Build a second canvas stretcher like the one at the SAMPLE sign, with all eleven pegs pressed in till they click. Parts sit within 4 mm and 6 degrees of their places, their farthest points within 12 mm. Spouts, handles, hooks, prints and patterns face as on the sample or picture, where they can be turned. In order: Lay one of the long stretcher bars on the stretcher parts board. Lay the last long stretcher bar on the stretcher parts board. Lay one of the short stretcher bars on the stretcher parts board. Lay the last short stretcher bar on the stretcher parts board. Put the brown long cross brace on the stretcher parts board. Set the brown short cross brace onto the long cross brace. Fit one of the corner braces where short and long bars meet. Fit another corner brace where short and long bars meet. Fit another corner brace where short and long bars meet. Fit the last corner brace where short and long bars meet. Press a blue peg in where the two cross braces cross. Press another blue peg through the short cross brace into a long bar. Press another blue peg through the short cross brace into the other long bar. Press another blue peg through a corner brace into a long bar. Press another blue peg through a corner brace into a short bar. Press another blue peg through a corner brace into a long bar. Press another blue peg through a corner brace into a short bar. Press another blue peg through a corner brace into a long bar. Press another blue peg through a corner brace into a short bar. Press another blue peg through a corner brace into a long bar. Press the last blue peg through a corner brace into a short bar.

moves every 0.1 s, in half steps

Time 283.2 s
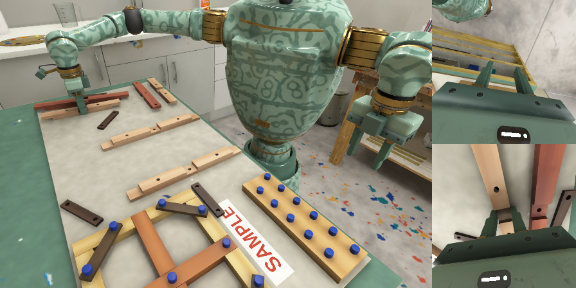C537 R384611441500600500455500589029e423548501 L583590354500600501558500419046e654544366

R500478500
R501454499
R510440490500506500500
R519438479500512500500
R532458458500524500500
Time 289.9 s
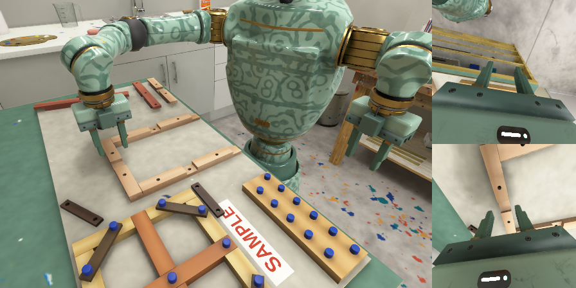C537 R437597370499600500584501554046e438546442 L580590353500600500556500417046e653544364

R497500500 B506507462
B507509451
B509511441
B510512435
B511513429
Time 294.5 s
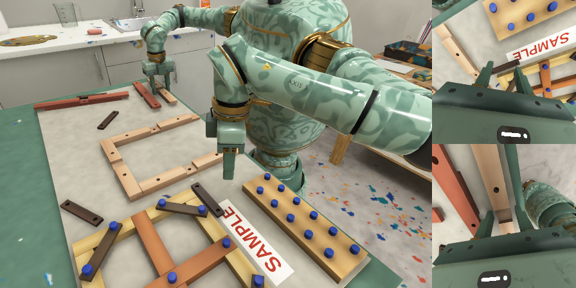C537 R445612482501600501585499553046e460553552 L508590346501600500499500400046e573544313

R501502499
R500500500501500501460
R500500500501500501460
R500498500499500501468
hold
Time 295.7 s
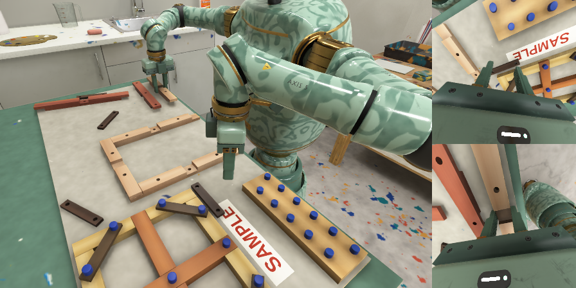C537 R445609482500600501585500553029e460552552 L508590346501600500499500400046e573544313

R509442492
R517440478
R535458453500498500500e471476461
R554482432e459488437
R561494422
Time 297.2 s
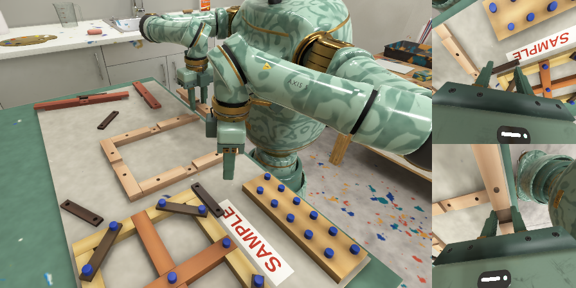C537 R488598424500600501583499556029e445551484 L508590346501600500499500400046e573544313

R561502419
R551508432497498500500
R539516448
R520522472
R506526492
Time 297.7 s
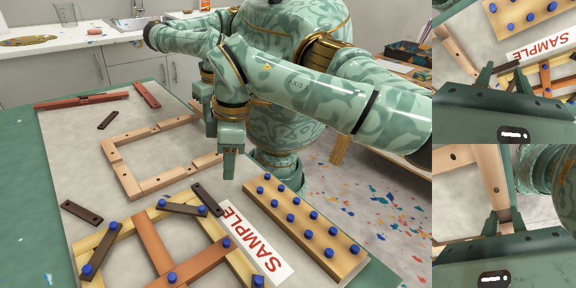C537 R498602410500600501582500557029e452553465 L508590346501600500499500400046e573544313

R500526500
R500520500
R500510500
R500504500
hold
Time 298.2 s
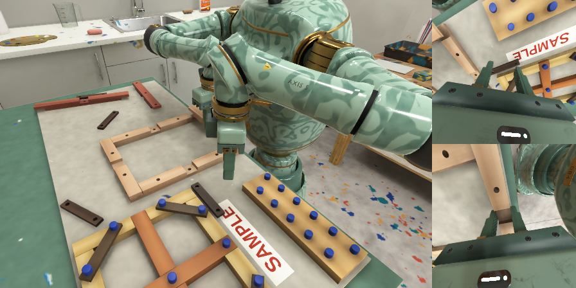C537 R498606410500600500582500557029e452556465 L508590346501600500499500400046e573544313

hold
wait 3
R500502500
R499506501
R499508501
R501508501
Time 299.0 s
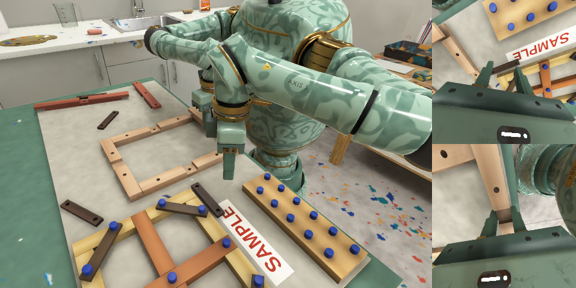C537 R498607410500600500582500557029e452557465 L508590346501600500499500400046e573544313

R501510501
R500510500
R500510500
R500510500
R500508500
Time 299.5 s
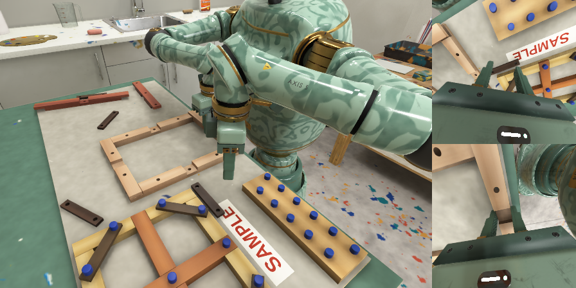C537 R498611410500600500582500557029e452559466 L508590346501600500499500400046e573544313

R500508500
R500508500
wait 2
R501498501500500500500
hold
R500498500500500500517
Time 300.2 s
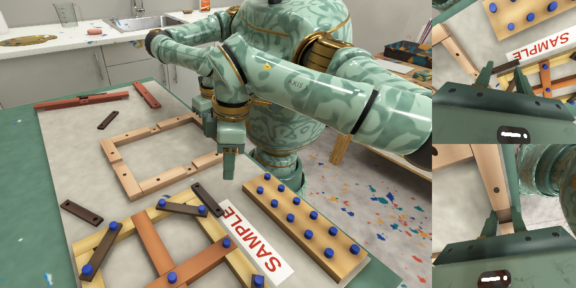C537 R498612410500600501582500557029e452560466 L508590346501600500499500400046e573544313

hold
hold
R501500501
hold
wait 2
R500478500
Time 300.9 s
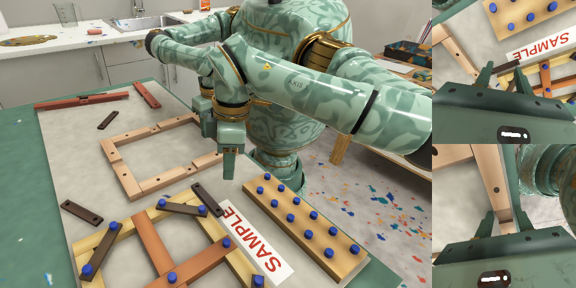C537 R498611410500600501582500557046e452560466 L508590346501600500499500400046e573544313

R497456503500500500495
R484440510500494500500
R461434518500486500500
R436456528500478500500
R417484538501472501500
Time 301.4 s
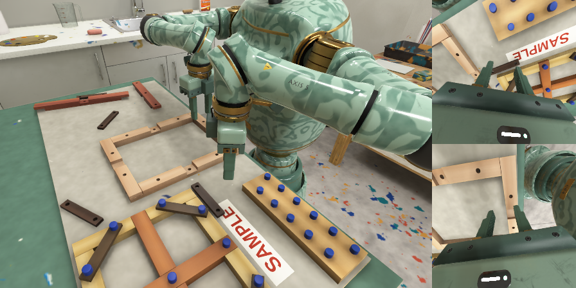C537 R487598415500600500574500567041e448549473 L508590346501600500499500400046e573544313

R409498541501470501500
R409500541500470500500
R409498541500468500500
R409500541501468501500
R407500539501468501500
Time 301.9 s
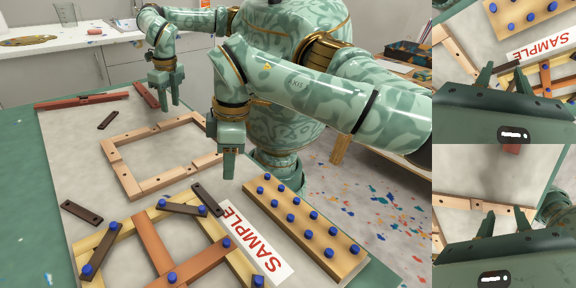C537 R462598426500600501551499586041e443545493 L508590346501600500499500400046e573544313

R406500541500468500500
R409498541499470501500
R410498539500470503500
R410500539501468501500
R409500541500468500500
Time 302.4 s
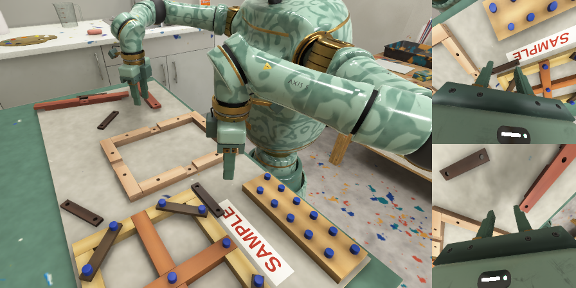C537 R436598437500600501524499597041e443541508 L508590346501600500499500400046e573544313

R407500539499468501500
R409500541500468503500
R409498541500468503500
R409498538500468500500
R409500538500470500500
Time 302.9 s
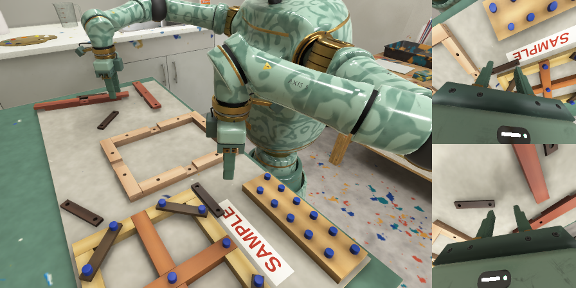C537 R410598448501600500494500600041e443539513 L508590346501600500499500400046e573544313

R407500539500468503500
R410500539500468503500
R413502536501470501500
R426516532501474501500
R446528522499480501500
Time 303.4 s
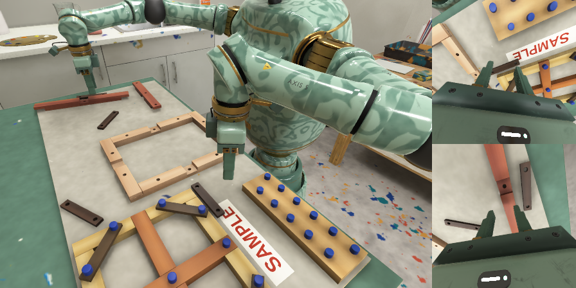C537 R387600459500600500467500595041e443540506 L508590346501600500499500400046e573544313

R470532512
R490530504501496501500
R499518499
R501506499
hold
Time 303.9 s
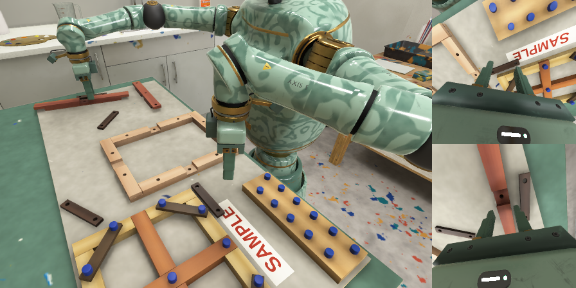C537 R385605460500600500464500593041e442544503 L508590346501600500499500400046e573544313

hold
hold
R501510501
R503522503
R503528503
R503524500500500503500
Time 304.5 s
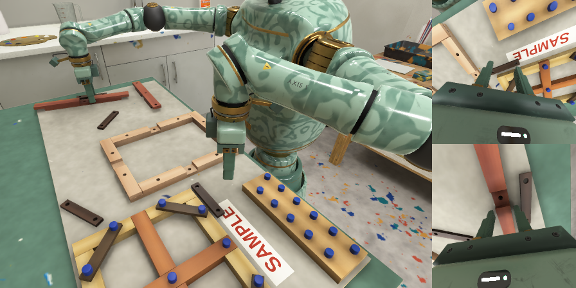C537 R385609460500600500464500593041e442546504 L508590346501600500499500400046e573544313

R501514499
hold
hold
R501498501500500500460
hold
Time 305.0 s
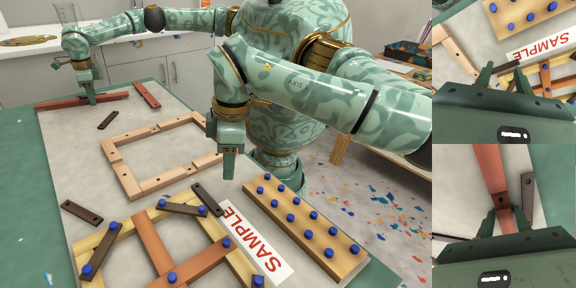C537 R385611460499600501464499593034e442547504 L508590346501600500499500400046e573544313

hold
hold
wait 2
R500476500
R501454499
R511440492
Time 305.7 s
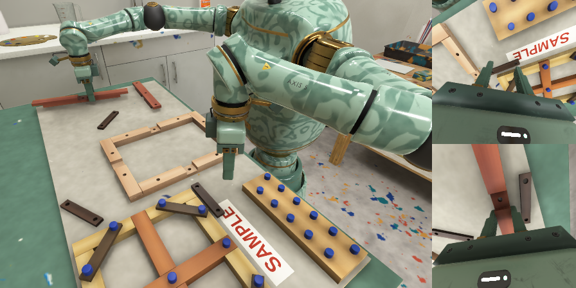C537 R385606460499600500464499593029e442545504 L508590346501600500499500400046e573544313

R524440485500498500500
R549458467500496500500
R572480451499494499500
R580492442500494497500
R585496438501494499500
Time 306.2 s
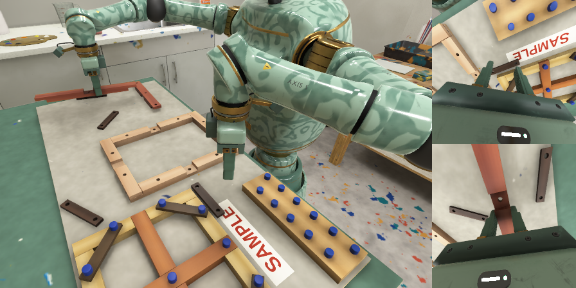C537 R399597449499600500461499592029e443538507 L508590346501600500499500400046e573544313

R586498437500494500500
R586498440499494499500
R586498440499494499500
R585498438499492499500
R585498438500492500500
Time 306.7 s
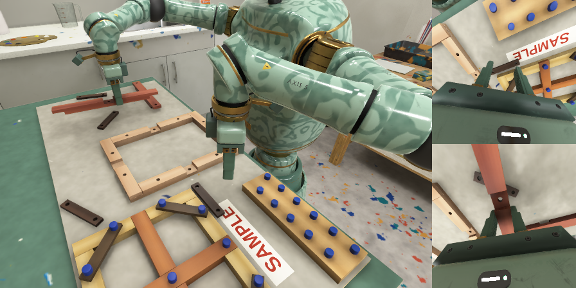C537 R422597432499600500455499589029e443537501 L508590346501600500499500400046e573544313

R586498440500494500500
R586500440499494499500
R585500441499494499500
R583498439499492499500
R583498439500492500500
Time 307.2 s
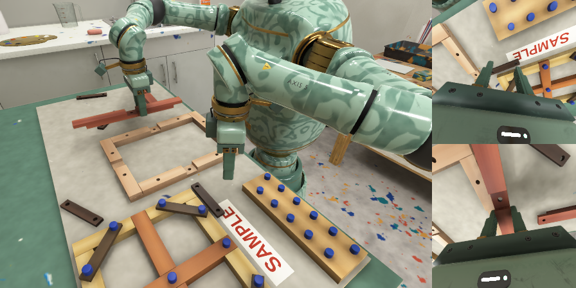C537 R446597415499600500450499586029e445538487 L508590346501600500499500400046e573544313

R585498441500494500500
R586498440499494499500
R582498441499494499500
R579500444500494500500
R566508453500494500500
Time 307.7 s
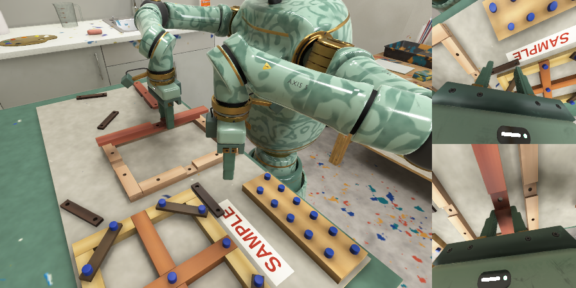C537 R468598398499600501445499583029e451538468 L508590346501600500499500400046e573544313

R550518466499496499500
R526526484
R507528496
R500524500
R500518500
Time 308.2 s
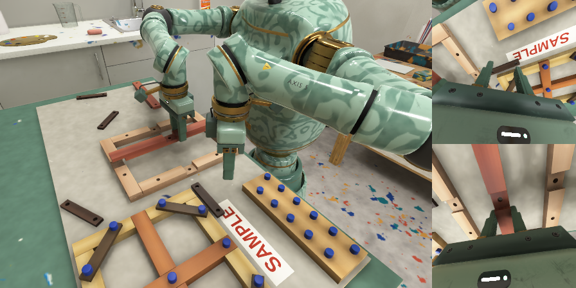C537 R475604394500600500443500582029e454542462 L508590346501600500499500400046e573544313

R500512500
hold
hold
R501498501
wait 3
R499500501499500501500
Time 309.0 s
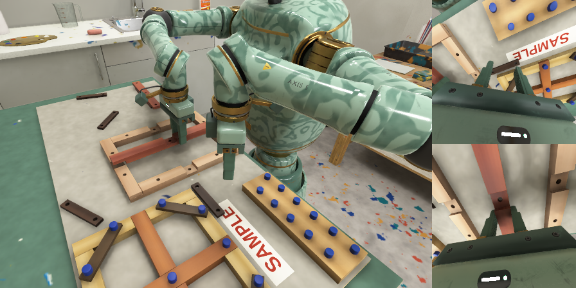C537 R475606393500600500443500582029e454543462 L508590346501600500499500400046e573544313

R499504501499500504500
R500508503
R501510501
R500510500
R500508500
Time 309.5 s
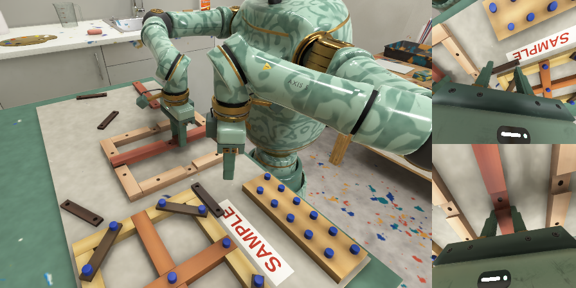C537 R474609394498600500443499582029e454545462 L508590346501600500499500400046e573544313

R501508501
R501510501
R501510501
R501510501
R500506500
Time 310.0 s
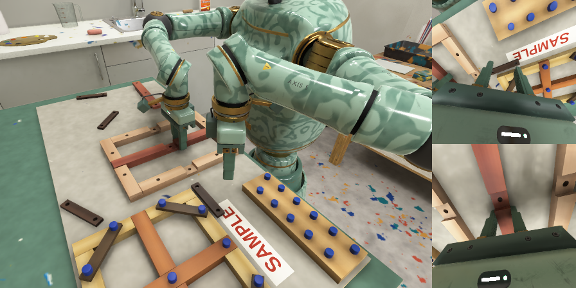C537 R474612394498600500443499582029e454546462 L508590346501600500499500400046e573544313

hold
hold
R501500501499500501517
hold
hold
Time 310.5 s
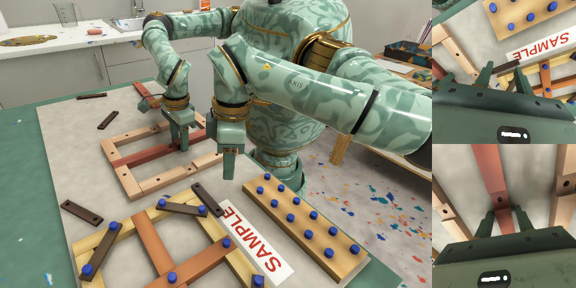C537 R474612394498600500443499582046e454547462 L508590346501600500499500400046e573544313

R500498500
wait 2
R501478501
R500456503500498500500
R491438517500492500500
R482434534500484500500
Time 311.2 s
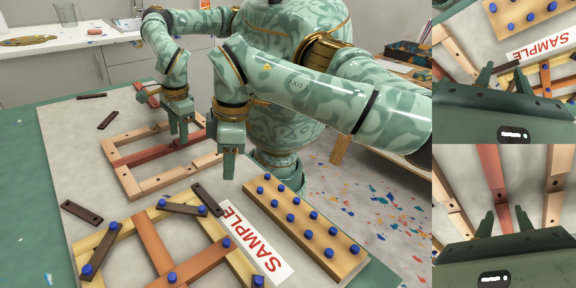C537 R474603395498600499441499581046e453541464 L508590346501600500499500400046e573544313

R474456550501474499500
R465482562501468499500
R462496567500466500500e472498569
R463498569501466501500
R463500569503464500500
